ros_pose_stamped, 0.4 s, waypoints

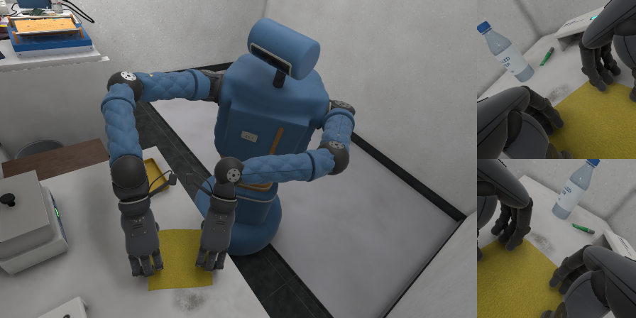R 735 -217 873, -2 10 -100, 90 43 3, 33, tips 17 22 124, 26 71 125, 6 72 125, -15 72 121. L 698 -104 873, 5 -9 -99, -99 -17 -3, 32, tips 17 -23 124, 26 -71 125, 6 -71 125, -15 -71 121. Camera 987 -76 1504, -71 0 -70, -16 97 17
right_pose: {position: {x: 0.7350, y: -0.2173, z: 0.8729}, orientation: {x: -0.533, y: -0.845, z: -0.037, w: 0.033}}
right_gripper: {position: 0.0329}
right_thumb: {thumb_x: 0.0169, thumb_y: 0.0219, thumb_z: 0.1237}
right_index: {index_x: 0.0257, index_y: 0.0711, index_z: 0.1247}
right_middle: {middle_x: 0.0056, middle_y: 0.0717, middle_z: 0.1246}
right_ring: {ring_x: -0.0148, ring_y: 0.0715, ring_z: 0.1212}
left_pose: {position: {x: 0.6985, y: -0.1043, z: 0.8725}, orientation: {x: 0.762, y: -0.645, z: 0.048, w: 0.019}}
left_gripper: {position: 0.0323}
left_thumb: {thumb_x: 0.0170, thumb_y: -0.0225, thumb_z: 0.1236}
left_index: {index_x: 0.0257, index_y: -0.0711, index_z: 0.1246}
left_middle: {middle_x: 0.0056, middle_y: -0.0714, middle_z: 0.1248}
left_ring: {ring_x: -0.0148, ring_y: -0.0714, ring_z: 0.1211}

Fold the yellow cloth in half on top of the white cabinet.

right_pose: {position: {x: 0.7339, y: -0.2180, z: 0.8623}, orientation: {x: -0.533, y: -0.845, z: -0.037, w: 0.034}}
right_gripper: {position: 0.0328}
right_thumb: {thumb_x: 0.0167, thumb_y: 0.0214, thumb_z: 0.1235}
right_index: {index_x: 0.0257, index_y: 0.0703, index_z: 0.1249}
right_middle: {middle_x: 0.0056, middle_y: 0.0707, middle_z: 0.1245}
right_ring: {ring_x: -0.0150, ring_y: 0.0714, ring_z: 0.1212}
left_pose: {position: {x: 0.6976, y: -0.1043, z: 0.8626}, orientation: {x: 0.762, y: -0.645, z: 0.048, w: 0.019}}
left_gripper: {position: 0.0327}
left_thumb: {thumb_x: 0.0171, thumb_y: -0.0228, thumb_z: 0.1236}
left_index: {index_x: 0.0257, index_y: -0.0713, index_z: 0.1246}
left_middle: {middle_x: 0.0056, middle_y: -0.0716, middle_z: 0.1248}
left_ring: {ring_x: -0.0151, ring_y: -0.0713, ring_z: 0.1212}
